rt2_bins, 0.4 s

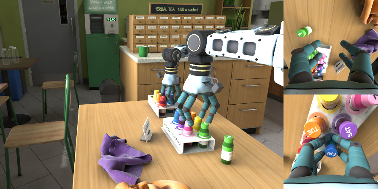R 422 -423 66, -1 2 -100, -86 -50 0, 2, tips 19 -7 130, 19 11 129, -19 14 131, -19 -12 131. L 494 27 161, 0 0 -100, 98 17 0, 46, tips 19 31 131, 19 -31 131, -19 -31 131, -19 31 130. Base. Camera 788 638 436, -20 -94 -29, -98 20 0

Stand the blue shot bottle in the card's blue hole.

0 128 133 170 128 128 128 145 128 109 129 128 147 130 128 147 130 128 109 130 101 202 127 128 128 128 150 128 128 128 128 128 128 128 128 128 128 128 128 128 128 128
